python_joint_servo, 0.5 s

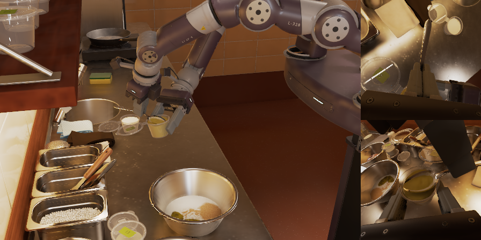R joints 4 21 78 56 111 49 35, 547 -71 144, 58 66 -48, 70 -70 -12, 57. L joints -23 62 5 52 24 48 145, 599 -109 185, 11 -38 -92, -69 -69 20, 6. Torso joints 871. Camera 697 915 676, -18 -87 -46, -98 21 0
right.servo_j([0.078, 0.370, 1.357, 0.971, 1.935, 0.849, 0.608])
right.gripper.move(0.057)
left.servo_j([-0.396, 1.089, 0.091, 0.907, 0.422, 0.831, 2.536])
left.gripper.move(0.006)
torso.move(0.871)

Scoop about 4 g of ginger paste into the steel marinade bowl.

right.servo_j([0.079, 0.369, 1.359, 0.970, 1.936, 0.850, 0.603])
right.gripper.move(0.051)
left.servo_j([-0.401, 1.122, 0.052, 0.855, 0.380, 0.909, 2.591])
left.gripper.move(0.000)
